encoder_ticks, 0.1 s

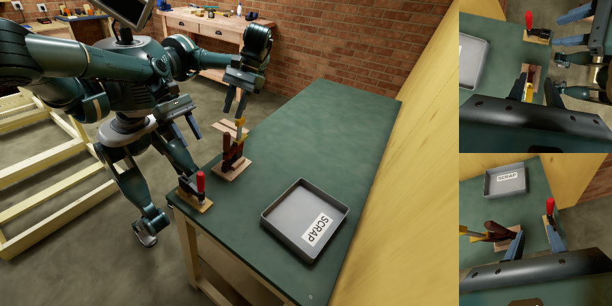R joints 133 30 -110 138 -102 81 115, 385 -106 185, 66 -9 -75, -13 -99 1, 44. L joints 89 24 -59 93 102 -99 155, 442 22 238, -5 -42 -91, -99 13 -1, 36. Torso joints 289. Base. Camera 740 -462 568, -40 64 -66, 83 56 4
3566,2388,795,3623,890,2970,3353,44,3066,2320,1381,3102,3212,924,3814,36,289,0,0,2048

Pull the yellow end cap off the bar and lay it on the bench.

3566,2390,795,3625,889,2969,3353,44,3067,2318,1380,3102,3212,923,3815,36,289,7,14,2076
